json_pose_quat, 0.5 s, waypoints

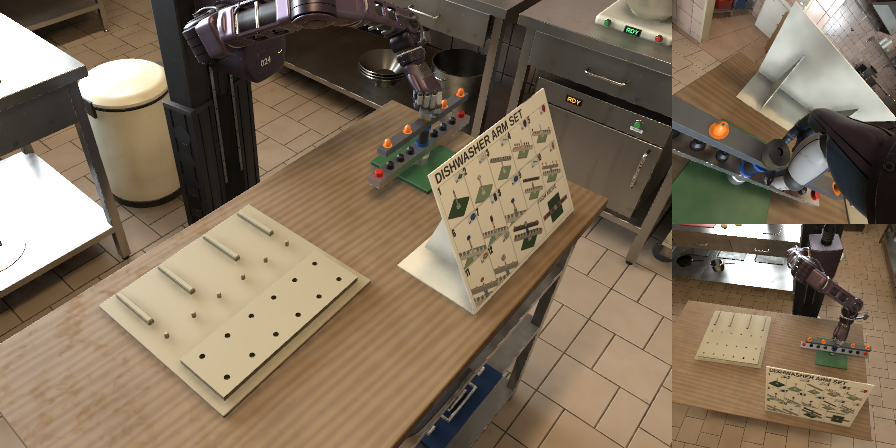R 533 39 159, 0 0 -100, 92 -39 0, 26, tips 12 11 104, 12 64 105, 5 37 62, -8 34 56, -18 33 50. Base. Camera 958 -1120 913, -36 64 -68, 86 51 1
{"arm": {"position": [0.533, 0.039, 0.159], "rotation": [0.000, -0.834, -0.552, 0.000], "gripper": 0.026, "thumb": [0.012, 0.011, 0.104], "index": [0.012, 0.064, 0.105], "middle": [0.005, 0.037, 0.062], "ring": [-0.008, 0.034, 0.056], "little": [-0.018, 0.033, 0.050]}, "base": [0.000, 0.000, 0.000]}

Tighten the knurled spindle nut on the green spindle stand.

{"arm": {"position": [0.535, 0.040, 0.159], "rotation": [-0.001, -0.832, -0.555, 0.001], "gripper": 0.029, "thumb": [0.012, 0.010, 0.105], "index": [0.013, 0.069, 0.106], "middle": [0.005, 0.037, 0.065], "little": [-0.018, 0.033, 0.049]}}
